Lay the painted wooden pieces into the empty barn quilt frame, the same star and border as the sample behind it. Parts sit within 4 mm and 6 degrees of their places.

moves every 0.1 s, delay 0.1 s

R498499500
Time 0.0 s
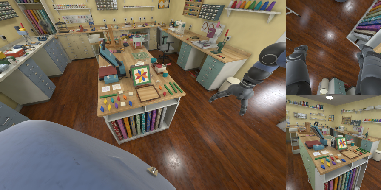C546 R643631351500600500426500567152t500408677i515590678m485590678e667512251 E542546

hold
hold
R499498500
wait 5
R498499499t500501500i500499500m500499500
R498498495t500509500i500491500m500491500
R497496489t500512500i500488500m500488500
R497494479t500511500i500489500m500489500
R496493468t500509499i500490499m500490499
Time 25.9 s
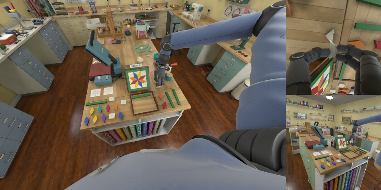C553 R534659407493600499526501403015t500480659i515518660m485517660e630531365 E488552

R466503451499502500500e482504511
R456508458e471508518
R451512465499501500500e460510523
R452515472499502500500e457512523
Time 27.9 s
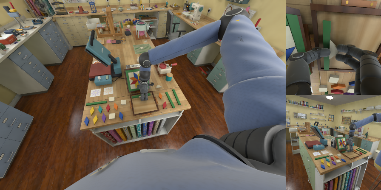C553 R500673378493600499521500402015t500480659i515518660m485517660e602539380 E488552

R497500507
R498500504
R499500501
hold
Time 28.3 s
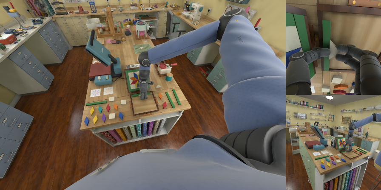C553 R499673381493600499521500402015t500480659i515518660m485517660e601540380 E488552

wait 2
Rt500502499i500498499m500499499
Rt500500499i500499500m500499500
Rt500498500i500502500m500502500
Rt500497500i500503500m500503500
Rt500497500i500504500m500504500
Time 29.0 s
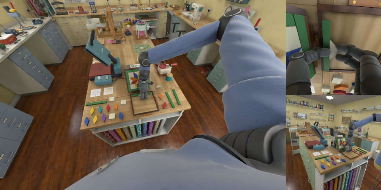C553 R499673381493600499521500402015t500480658i515518661m485517660e601540380 E488552

hold
Rt500499500
hold
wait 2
R499497499
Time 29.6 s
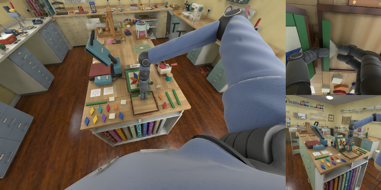C553 R499673381493600499521500402022t500477658i515522661m485521660e601540380 E488552

R499494498
R499490498
R498487498e499491499
R490486496
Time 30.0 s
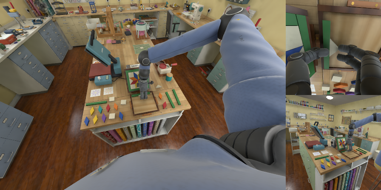C553 R499671381493600499521500402022t500477658i515522661m485521660e602539380 E488552

R479486492500501499500
R465490487
R453492484e452498511
R446494482500500499500
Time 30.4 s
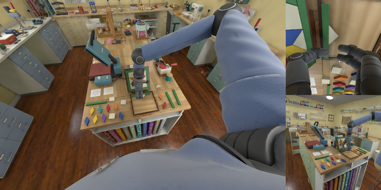C553 R487666377494600499520500402022t500477658i515522661m485521660e592535382 E488552

R443495482500501498500
R442496483
R442498485e439503504
R442499487501501499500
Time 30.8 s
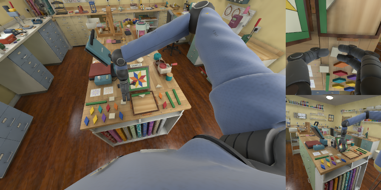C553 R463664370496600499519499402022t500477658i515522661m485521660e566535387 E488552

R441499488
R440501489
R440501491500500499500e440507493
R441503492500501499500e438505489
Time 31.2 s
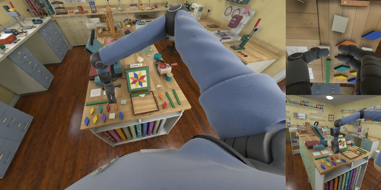C553 R437664366498600499518499402022t500477658i515522661m485521660e539537386 E488552

R442504492501501499500
R446505493
R452505494
R467504496501501500500
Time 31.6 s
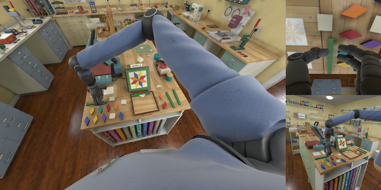C553 R412667363500600499517499402022t500477658i515522661m485521660e513540381 E488552

R481503497
R492501499
R498499499
hold
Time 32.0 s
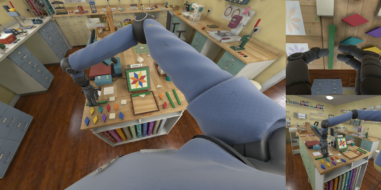C553 R405668362501600499517499401022t500477658i515522661m485521660e503542378 E488552

hold
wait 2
R500500499
R501500499
hold
